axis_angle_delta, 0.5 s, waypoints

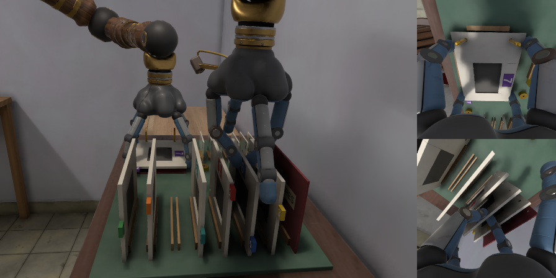R 740 -170 1017, 0 0 -100, 100 0 0, 0, tips 0 -9 178, 136 0 165, 0 10 178, -135 0 166. L 591 115 911, -1 0 -100, 69 72 0, 185, tips 0 106 179, 98 0 181, 2 -99 180, -100 3 180. Base. Camera 613 -627 1217, 13 93 -34, 99 -12 5

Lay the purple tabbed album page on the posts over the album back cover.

right position: 0.1 0.0 2.0; rotation: 0.05 0.99 -0.15 0.5; thumb: 0.0 2.0 -1.4; index: -1.4 0.0 0.9; middle: 0.0 -2.9 -2.2; ring: 1.1 0.0 0.7
left position: 0.0 0.0 0.0; rotation: 0.24 -0.46 -0.85 0.4; gripper: 18.8; thumb: 0.0 0.1 0.0; index: 0.1 0.0 0.0; middle: 0.0 -0.1 0.0; ring: -0.2 0.0 0.0
base: 0.0 0.0 0.0
